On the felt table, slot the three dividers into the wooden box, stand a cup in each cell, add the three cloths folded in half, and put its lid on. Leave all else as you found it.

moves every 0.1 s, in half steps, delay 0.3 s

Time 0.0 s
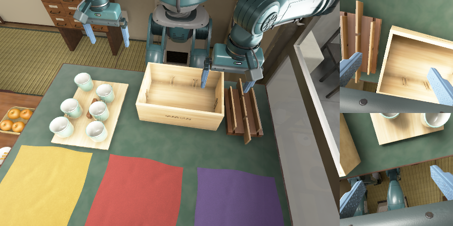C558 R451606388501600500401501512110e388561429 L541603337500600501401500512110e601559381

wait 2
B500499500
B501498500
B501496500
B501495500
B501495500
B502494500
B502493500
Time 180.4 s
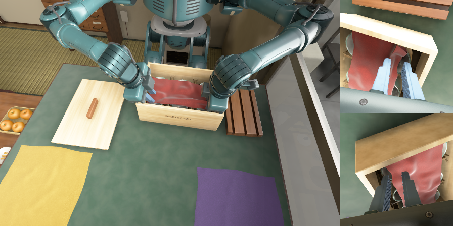C558 R489626345535592520514474595020e416586386 L535626339498596527486526404020e597572370

R479468484487502500505 L514468480487498507506
R471474478485500501500 L520474472487498507500
R465476474485500501505 L526478465486500509505
R463478473487500500500 L528478460486500509500
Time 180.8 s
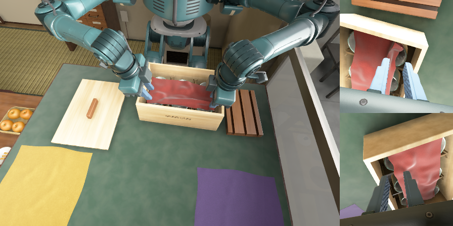C558 R488618343535593513515482597025e414582387 L537619336494598520485519403024e600569371

R465480474487500500504 L528478465488500508504
R468482475487500500500 L523482469490500508500
R474486480490500501500 L519486474491500505500
R480490486494500500500 L514490480493498505500
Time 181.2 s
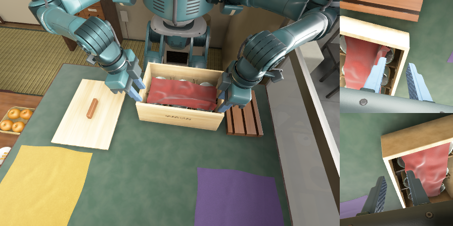C558 R481613338534594503515491599035e411579389 L542614329488599510485508401035e604568374

R487494492496500499500 L511494488
R494496496 L504498494498500501500
hold
hold
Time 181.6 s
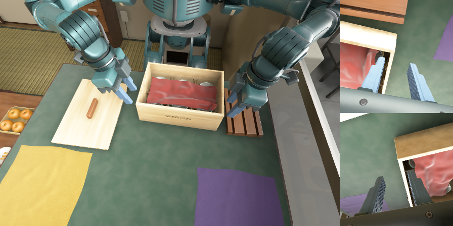C558 R475610334534594496515499599039e408578391 L546610324484599503486501401039e607568375

hold
R492504496 L499502496499496503503
R485508493500500500503 L499504490499490503506
R473512488499502498500 L498508484499484503500
R464516487499504496500 L498510475498476505506
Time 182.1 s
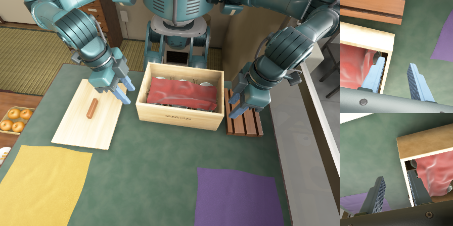C558 R474609333534594495515500599039e408578391 L546610323483599503486500401039e607568376

R456518484498504494500 L498514469496470508500
R456518484498502494500 L497514463494464508506
R458518483500502494500 L497516461494462508500
R458518483501504496503 L497516461494462508506e497500499
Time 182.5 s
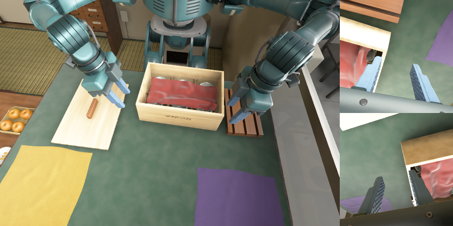C558 R469612331535593494516500599042e405580393 L546612320481598499497499400051e607569375

R455518482499504496500 L497516461494464508500
R456518484499504496500 L497514463494464508505
R456518484499504496500 L499516462496462508500
R458516483498502494500 L499516460496462508506
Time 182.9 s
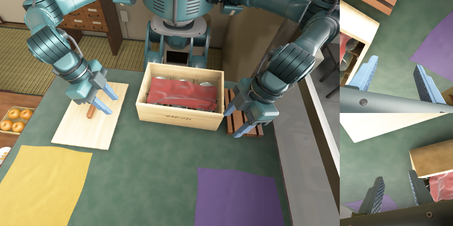C558 R460615328539592493518500598045e402582395 L545615312476597490524496403063e607570375

R458516483498502494500 L499516460494462508500
R461516484501504496500 L499516462494462508506
R470512487 L499516462494464508500
R480510490499502498500 L499516460494464508505
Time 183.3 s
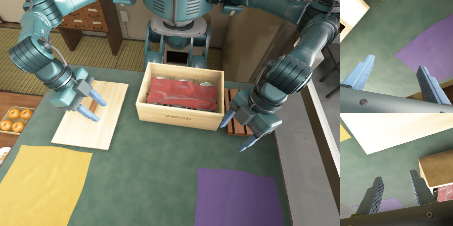C558 R451619324542590491520500598045e400585398 L545618304475595481550496413074e605571374

R490506495 L499516462494462506500
L500516464494462508506
L500518464494464508500
L501520466494464508504
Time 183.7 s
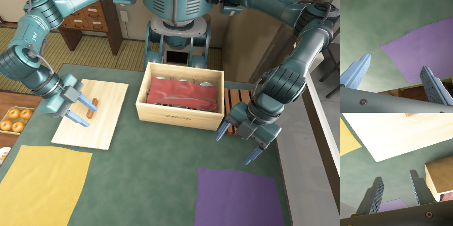C558 R444622321544589490522500597045e399586398 L545622295476593471571496430085e603573372

L499522466496466506500
L499526468496470506503
L499534466493474505500
L498544465491476503503
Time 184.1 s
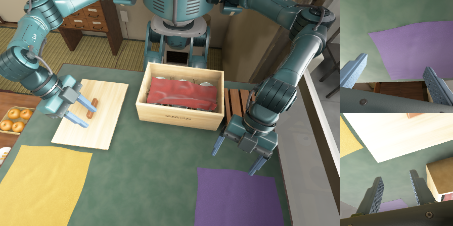C558 R444622321544589490523500597045e399586398 L545626288480590461588499452095e600575370

L496548465490478501500
L497552467492480501500
L498550469492482501500
L497546473492482503503
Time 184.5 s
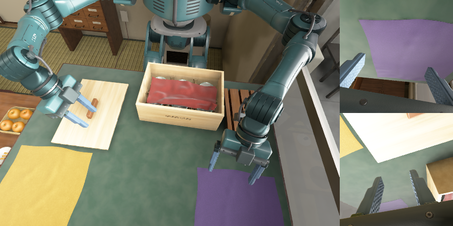C558 R444622321544589490523500597045e399586398 L544633281486588454596500471101e595578368

L498534482494488502500
L498524488496492501500
L500516494
L499512498
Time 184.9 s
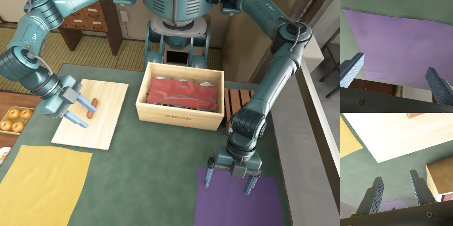C558 R444622321544589490523500597045e399586398 L544643274492585448599500485104e588584366

L500510500
L500512500
L500512500
L500510500
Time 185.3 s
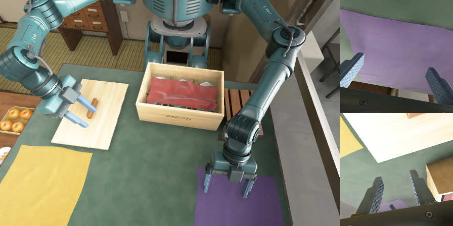C558 R444622321544589490523500597045e399586398 L543648273493584446599500488104e586586365

L500506500
hold
hold
L494504506502500499500
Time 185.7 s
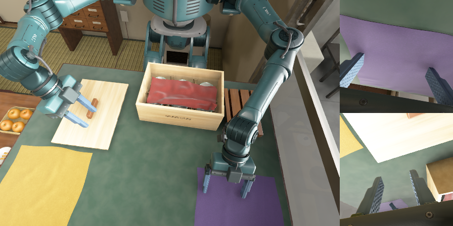C558 R444622321544589490523500597045e399586398 L543650273493584446599500488104e586587365

L486504514504500499500
L479506518506500498500
L473506520508502497500
L472506523508502499500
L470506523510502499500
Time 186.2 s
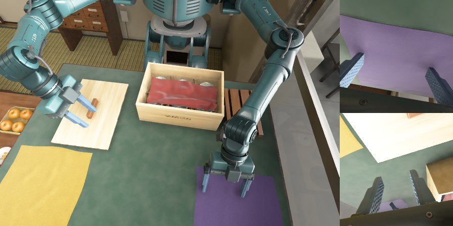C558 R444622321544589490523500597045e399586398 L542650274493584447599500489104e586587365

L470506523509500497500
L470506523508500497500e483492495
Re498492501 L470506523508502499500e487490498
L472506523508502499500
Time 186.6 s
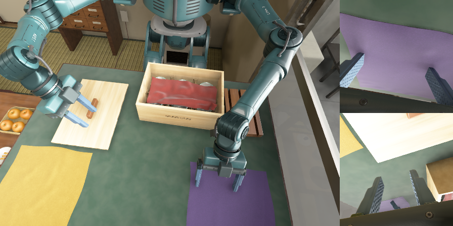C558 R444622321544589490523500597045e399586398 L537650278494587451599500488104e584586365

L470506523508502497500
L471506525508500497500
L471506525510502499500
L472506523510502499500
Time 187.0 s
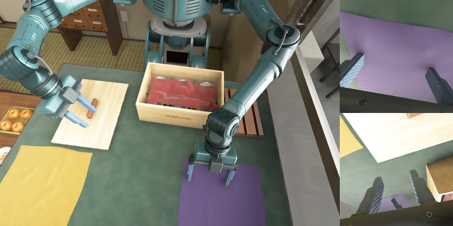C558 R444622321544589490523500597045e399585398 L531650282494589455599500488104e581584364

L472506523508502497500
L470506523508500497500
L470506523508500497500
L472506523508502499500
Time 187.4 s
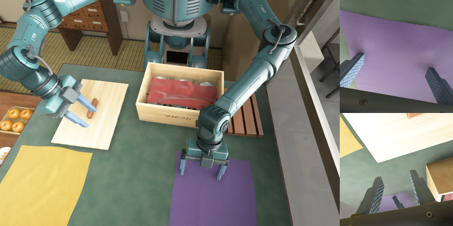C558 R444622321544589490523500597045e399585398 L526650287495591460599500488104e578584364

L476506521508502499500
L479506518
L485506512504500499500
hold
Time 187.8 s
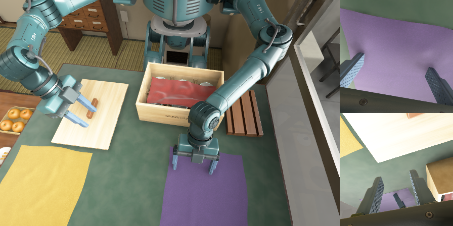C558 R444622321544589490523500597045e399585398 L520650291495593464599500488104e575584363

hold
hold
L492506507504502499500
L484506514506502498500
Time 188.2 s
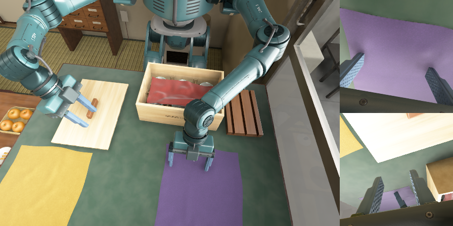C558 R444622321544589490523500597045e399585398 L518650293495594466599500488104e573583363

L475506519508502497500
L472506523508500497500
L472506523508500497500
L473506525508502499500
L471506525508502499500
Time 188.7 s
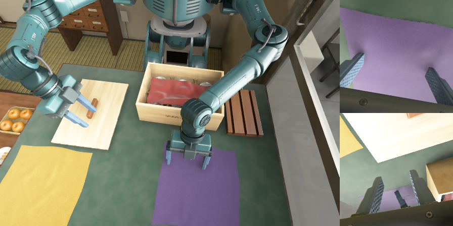C558 R444622321544589490523500597045e399585398 L515650295496595469599500487104e571583363

L470506523508502497500
L470506523508502497500
L470506523508500499500
L473506525508500499500
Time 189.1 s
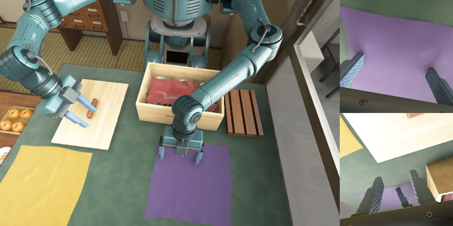C558 R444622321544589490523500597045e399585398 L510650299496596474599500487104e568583363

L472506523508502497500
L472506523508502497500
L470506523508502499500
L471506525508500499500
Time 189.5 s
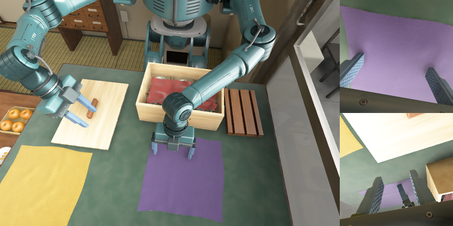C558 R444622321544589490523500597045e399585398 L505650303497597478599501487104e563584363

L471506525508500497500
L470506523508502497500
L472506523508502499500
L476506521508502499500
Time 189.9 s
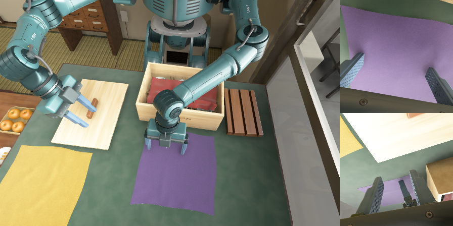C558 R444622321544589490523500597045e399585398 L498650308497599483599500487104e559584363

L479506518506500498500
L486506514504500499500
hold
hold
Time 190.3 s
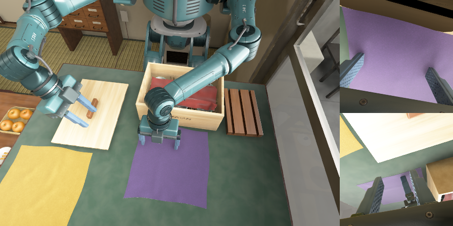C558 R444622321544589490523500597045e399585398 L493650312498599488599500486104e554584364

hold
R505504496 L499498503
R514506493 L500488500
R520510491 L501476497
R522510490 L504468494500502500495
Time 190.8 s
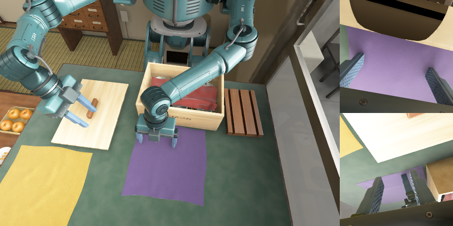C558 R444622321544589490523500597045e399585398 L491650314498599489599500487104e552585364

R524512489 L512474492498512501500
R523512488499500498500 L520484491498524501495
R523512488 L526492489496530501500
R521512488 L530494487497532503495
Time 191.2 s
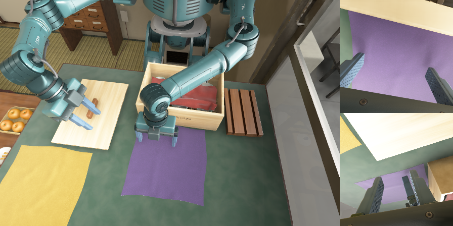C558 R447624319544589490523500597045e401586396 L492646313498599490599500486100e553582364

R522510490 L531494487497534503500
R524510489 L532494489497534503496
R523512488 L532494489496534501500
R523512488 L530494489496534501495
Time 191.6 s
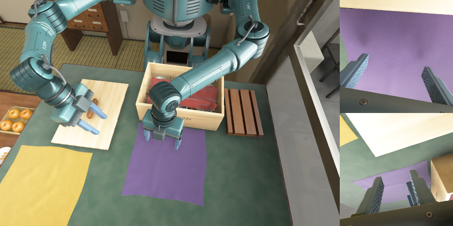C558 R452626317545589490523500597045e404587394 L497644311495599488594501467090e559581363

R522510490 L530494487497534503500
R522510490 L531494487497532503495
R521512488 L532496489497532503500
R523512488 L530496489497534503495
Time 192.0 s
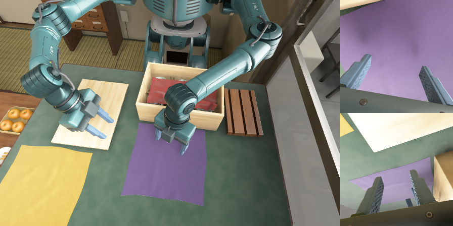C558 R457629314545589490523500597045e408588391 L503643308490599487583501444081e567581363

R523512488499500498500 L530496489497534503500
R522512490 L532494489496534501495
R522512490 L532496489496534501500
R521512488 L530498487497532503495
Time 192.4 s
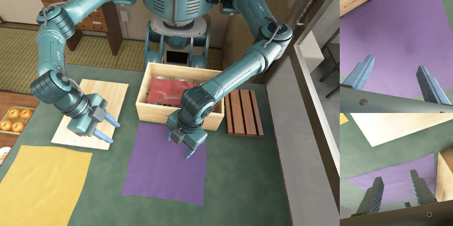C558 R461631312545589490523500597045e412589389 L509642306485598488569502428072e574582363

R523514488 L527502486497532503500
R521516488 L523504488497532503496
R524520485 L521508486499532503500
R526522482 L520512484499532503495
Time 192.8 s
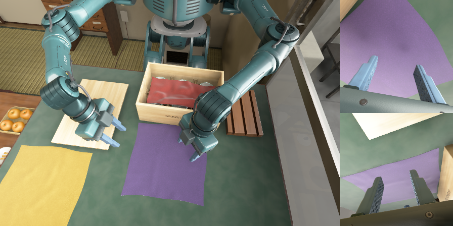C558 R467633310546588490523500597045e416590387 L516641303480597490547501412061e579583364

R527524480 L517516483499534504500
R525526481 L516518484499534504496
R524528483 L514518485499534503500
R524528483 L514518485499532503500
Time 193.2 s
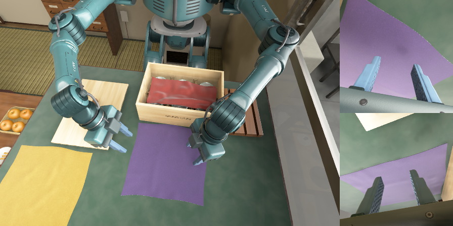C558 R472638307546588490522500597045e421591384 L521642300475597494525500403052e580585364

R522524484 L511516488501524502500
R520522484 L507512491501516502500
R511516490 L503510497
R505514496 L502510499
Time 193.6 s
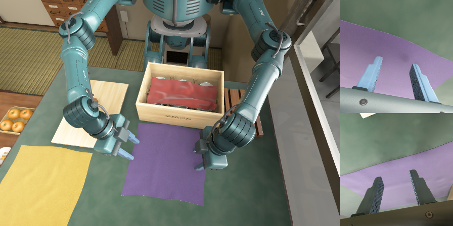C558 R477643303546588490523500597045e429593381 L524646297472596500500500400048e575588363

R500510500 L500510500
R498512501 L499510498
R500512500 L499510498
R500512500 L500510500
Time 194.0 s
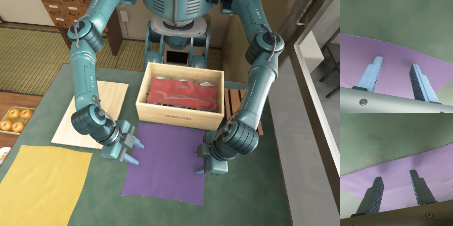C558 R480647301546588490523500597045e435594380 L525648296471596502493500400048e572589363

hold
L500504500500500500497
hold
hold
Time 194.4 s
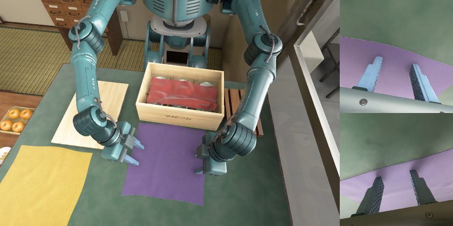C558 R480649301546588489523500597045e435595380 L525650296471596502493500400048e571590363

hold
hold
R500504500500500500496 L502504499500500500496
hold
hold
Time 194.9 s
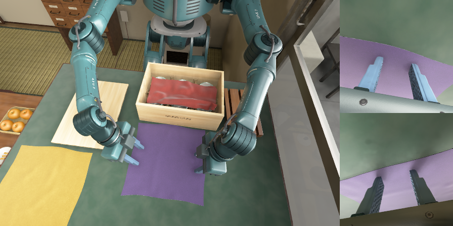C558 R480649301546588489523500597045e435595380 L525650296471596502493500400045e571590363

hold
R499504498500500500496 L500504500499500498496
hold
L501504497
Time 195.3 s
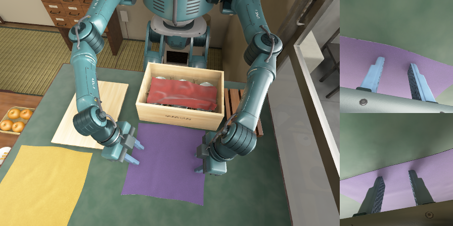C558 R480649301546588489523500597041e435595380 L525650296471596502493500400041e571590363

hold
R500504500500500500495 L501504497500500500495
hold
L500504500
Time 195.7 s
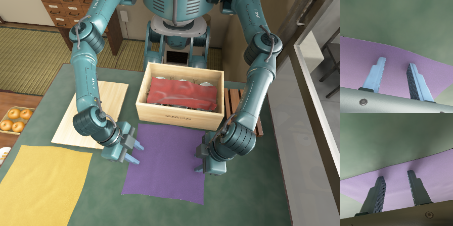C558 R480649301546588489522500597038e435595380 L525650296471596502493500400037e571590363

hold
R500504500501500502496 L500504500500500500497
hold
hold
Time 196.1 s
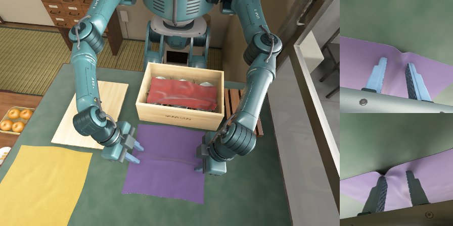C558 R480649301546588489522500597033e435595380 L525650296471596502493500400033e571590363

R499504498
R499504498500500500496 L499504498500500500494
hold
R500504500
hold
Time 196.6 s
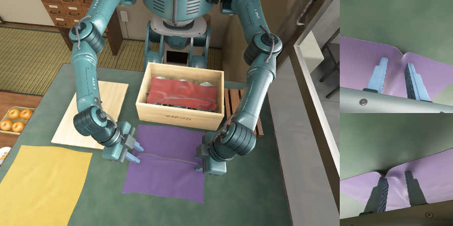C558 R480649301546588490522500597029e436595380 L525650296471596502493500400030e571590363

R500504500500500500495 L500504500500500500496
hold
hold
hold
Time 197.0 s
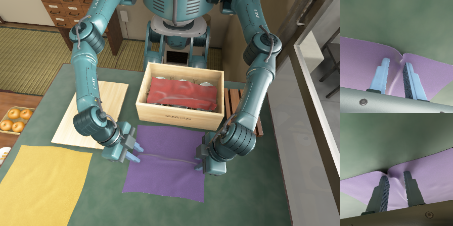C558 R480649301546588489522500597022e436595380 L525650296471596502493500400022e571590363

R500504500500500500496 L500504500500500500496
hold
hold
hold
R500504500500500500495 L502504499500498500495
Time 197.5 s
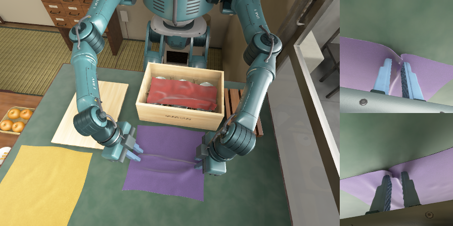C558 R480649301546588489522500598018e436595380 L525650296471596502493500400018e571590363

hold
R500504500 L502504499500500500500
hold
R500504500503500501493 L500504500500500500493
